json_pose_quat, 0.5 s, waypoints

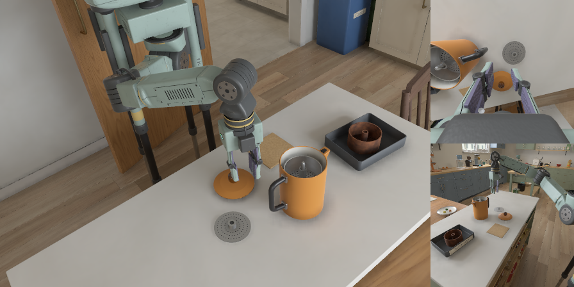R 802 -23 193, 1 0 -100, -14 -99 0, 36. Base. Camera 1391 -292 854, -71 25 -66, 42 90 -12
{"arm": {"position": [0.802, -0.023, 0.193], "rotation": [0.002, -0.997, 0.072, -0.005], "gripper": 0.036}, "base": [0.000, 0.000, 0.000]}

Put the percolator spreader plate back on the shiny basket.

{"arm": {"position": [0.796, -0.071, 0.089], "rotation": [0.001, -0.997, 0.071, -0.002]}}
